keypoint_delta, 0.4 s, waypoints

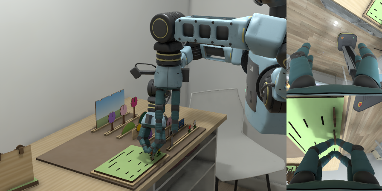R 19 605 1295, -16 92 -35, 86 -5 -52, 0, tips 18 -4 131, 19 9 131, -19 6 130, -19 -4 130. L 59 341 915, 0 100 0, 11 0 99, 112, tips 19 66 131, 19 -66 131, -19 -66 131, -19 66 131. Base. Camera 676, 0 30 95, 100 1 0

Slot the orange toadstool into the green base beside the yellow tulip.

R497506502505500498505499498t500524484i500461469m500465472r500535471 L500500500 B500500500
